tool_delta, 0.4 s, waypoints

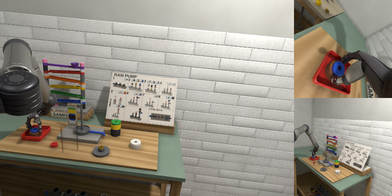R -545 552 897, 0 100 0, -96 0 29, 53, tips 13 7 105, 20 72 105, 6 72 105, -8 34 55. Base. Camera 611, 3 34 94, 100 -9 0

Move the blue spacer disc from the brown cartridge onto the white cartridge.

R500500501500500500471t500511500i500489500m500489500r500500500 B500500500
